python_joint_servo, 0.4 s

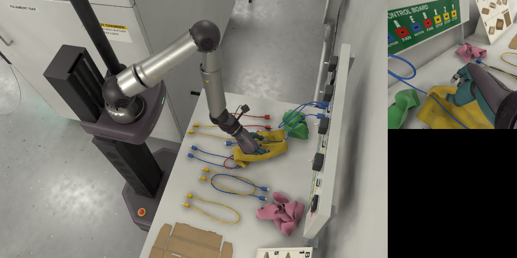R joints -32 68 -14 112 36 -47 73, 565 90 75, 62 37 -70, 49 -87 -3, 17, tips 15 24 125, 15 69 125, 7 43 74, -10 40 66, -22 39 60. Torso joints 807. Base. Camera 635 -531 1276, -27 45 -85, 94 30 -14
arm.servo_j([-0.564, 1.184, -0.237, 1.959, 0.628, -0.813, 1.281])
arm.gripper.move(0.017)
arm.move_thumb(0.015, 0.024, 0.125)
arm.move_index(0.015, 0.069, 0.125)
arm.move_middle(0.007, 0.043, 0.074)
arm.move_ring(-0.010, 0.040, 0.066)
arm.move_little(-0.022, 0.039, 0.060)
torso.move(0.807)
base.move(0.000, 0.000, 0.000)

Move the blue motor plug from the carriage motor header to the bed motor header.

arm.servo_j([-0.589, 1.213, -0.245, 1.926, 0.676, -0.812, 1.244])
arm.move_index(0.015, 0.070, 0.125)
arm.move_little(-0.021, 0.039, 0.059)
